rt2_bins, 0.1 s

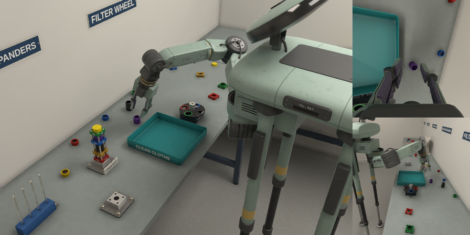R 668 72 109, 33 5 -94, 93 18 33, 44. Base. Camera -209 978 899, 50 -66 -55, -80 -60 0

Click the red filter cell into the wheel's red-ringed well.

0 137 145 128 130 127 135 161 128 128 128
